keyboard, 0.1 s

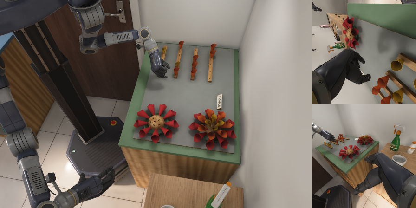R -274 892 289, -4 72 69, 98 -10 16, 96, tips 15 -12 123, 21 106 124, 4 106 125, -13 107 122, -28 104 102. L 16 952 862, 72 69 0, 28 -29 91, 26, tips 15 -18 125, 15 -75 126, 6 -43 74, -10 -40 66, -21 -39 59. Base. Camera 1066, -4 83 56, 100 5 0

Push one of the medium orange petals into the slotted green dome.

L> d5 f3 w9 k2 q3 j1 x1
